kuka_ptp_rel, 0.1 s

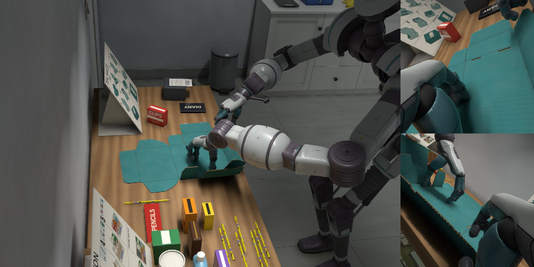R joints 40 53 -37 127 19 -45 37, 633 -163 40, 34 16 -93, 84 39 38, 23, tips 24 28 133, 25 89 135, 8 54 93. L joints 93 37 -82 87 86 -48 -22, 779 50 22, 1 -1 -100, -42 91 -1, 86, tips 21 -3 152, 29 -109 154, 5 -109 154. Torso joints 451. Base. Camera 1208 1431 1147, -23 -79 -56, -97 24 7

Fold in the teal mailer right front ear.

R: PTP_REL {A1 0.66, A2 -0.35, A3 -0.22, A4 -0.81, A5 0.47, A6 0.18, A7 -0.48}
R: GRIP(23.7)
L: PTP_REL {A1 0.01, A2 0.02, A3 -0.01, A4 0.07, A5 -0.05, A6 0.01, A7 0.07}
L: GRIP(82.9)
